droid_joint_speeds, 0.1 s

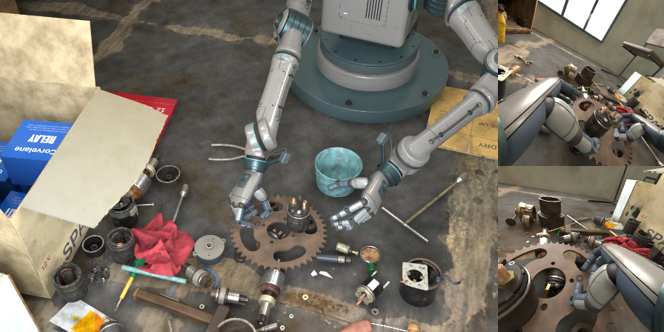R joints 88 -19 -28 26 41 -23 41, 801 -28 53, 20 43 -88, 92 -40 2, 10, tips 17 27 104, 18 68 105, 6 37 87, -8 31 78, -19 32 70. L joints 72 50 89 79 13 4 -38, 725 139 134, 35 -85 -39, -92 -38 0, 90, tips 15 5 122, 21 -99 120, 4 -100 122, -13 -101 119, -28 -98 100. Torso joints 12. Camera 1613 375 1154, -63 -33 -70, -44 90 -3

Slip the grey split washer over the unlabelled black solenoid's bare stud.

[-0.09, 0.02, -0.10, -0.18, -0.03, -0.09, 0.16, 0.88, 0.000, 0.000, 0.000, 0.000, 0.000, 0.000, 0.000, 0.000, 0.000, 0.000, 0.000, 0.000, 0.000, 0.000, 0.000, 0.00, 0.00, 0.00, 0.00, 0.00, 0.00, 0.00, 0.04, 0.000, 0.000, 0.000, 0.000, 0.000, 0.000, 0.000, 0.000, 0.000, 0.000, 0.000, 0.000, 0.000, 0.000, 0.000, 0.000]
